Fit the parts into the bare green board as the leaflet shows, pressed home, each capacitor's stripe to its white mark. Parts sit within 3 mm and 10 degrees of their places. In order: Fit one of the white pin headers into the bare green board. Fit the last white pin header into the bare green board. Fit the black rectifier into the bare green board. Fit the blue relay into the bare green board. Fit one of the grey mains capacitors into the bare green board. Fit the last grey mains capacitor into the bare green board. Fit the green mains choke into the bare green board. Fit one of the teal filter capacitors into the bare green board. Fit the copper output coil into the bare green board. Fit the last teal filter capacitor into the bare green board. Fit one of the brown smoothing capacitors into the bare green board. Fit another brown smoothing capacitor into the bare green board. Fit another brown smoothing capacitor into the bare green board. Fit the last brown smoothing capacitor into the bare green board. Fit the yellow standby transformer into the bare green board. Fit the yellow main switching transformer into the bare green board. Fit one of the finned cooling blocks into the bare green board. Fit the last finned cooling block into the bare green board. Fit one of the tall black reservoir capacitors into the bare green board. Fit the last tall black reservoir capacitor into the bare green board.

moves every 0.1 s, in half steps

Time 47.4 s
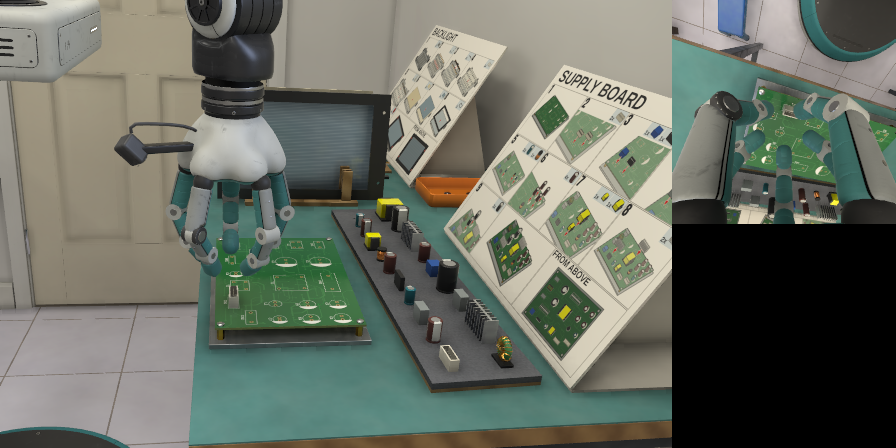C521 R477571411500600500546500589047t500468646i530490646m518525646r482525646l471490646e432419438

hold
hold
Rl497499500
Rt500493502i510497503m504506502r496506502l489497503
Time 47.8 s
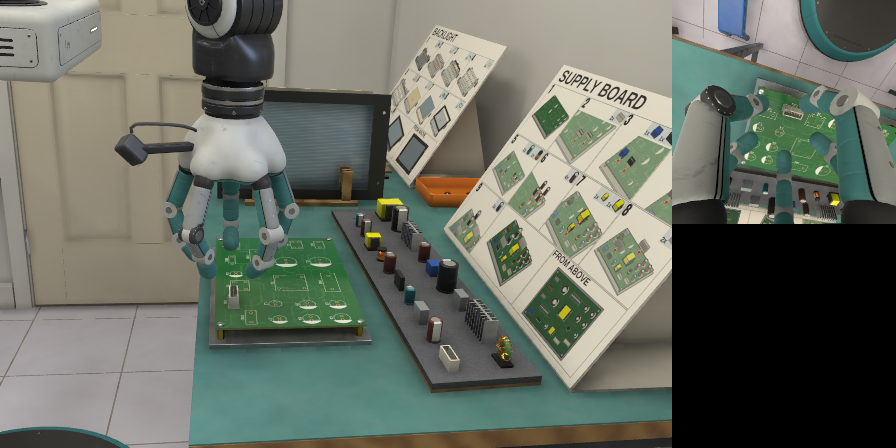C521 R477571411500600500546500589060t500462647i536488646m522531646r478530646l464488646e432419438

Rt500477505i529491504m514518505r487518505l465489503
Rt500460503i556482496m522530503r477532503l447483497
Rt500460499i563479483m524533499r475534499l444482487
Rt500470495i548484479m519527495r481526495l459487484
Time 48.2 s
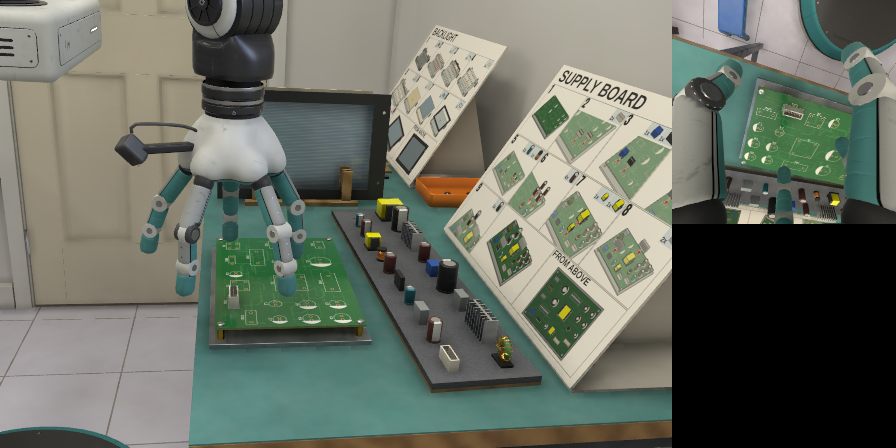C521 R477571411500600500546500589140t500420650i595469642m545562650r454563650l408470644e432419438

Rt500484496i525492484l477493487
Ri511497491l488496491
Ri505498496m502502499r498503499l491497493
hold
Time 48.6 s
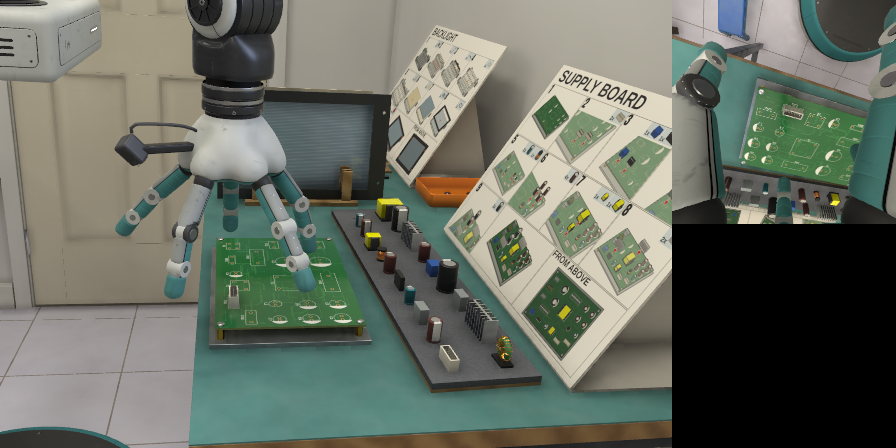C521 R477571411500600500546500589158t500409647i613463629m552573647r447573646l389464631e432419438

Rt500503500m499498500r501498500l496499497
R509500496500504500500t500507500m497496500r504495500
R523500492500508500500t500510500m495493500r506492500
R530500489500512500500t500510500m494492500r506492500
